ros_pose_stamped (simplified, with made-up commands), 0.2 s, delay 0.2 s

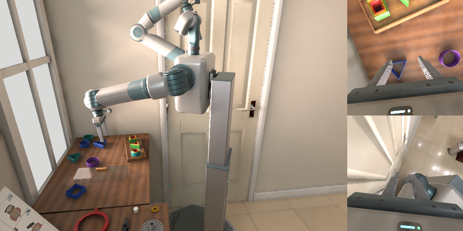R 107 -315 736, -32 -26 -91, -63 77 0, 41. L 682 34 93, -8 -3 -100, -37 93 1, 86. Base. Camera -245 1166 807, 31 -87 -38, -94 -33 -2
right_pose: {position: {x: 0.1072, y: -0.3145, z: 0.7356}, orientation: {x: 0.329, y: -0.920, z: 0.073, w: 0.199}}
right_gripper: {position: 0.0414}
left_pose: {position: {x: 0.6818, y: 0.0342, z: 0.0935}, orientation: {x: 0.187, y: -0.981, z: 0.005, w: 0.042}}
left_gripper: {position: 0.0860}
base: {forward: 0.0000, left: 0.0000, turn_left: 0.000}

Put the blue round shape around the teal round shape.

right_pose: {position: {x: 0.1076, y: -0.3142, z: 0.7356}, orientation: {x: 0.329, y: -0.920, z: 0.073, w: 0.199}}
left_pose: {position: {x: 0.7261, y: 0.0708, z: 0.0733}, orientation: {x: 0.150, y: -0.989, z: -0.004, w: 0.002}}
base: {forward: 0.0001, left: 0.0001, turn_left: 0.000}
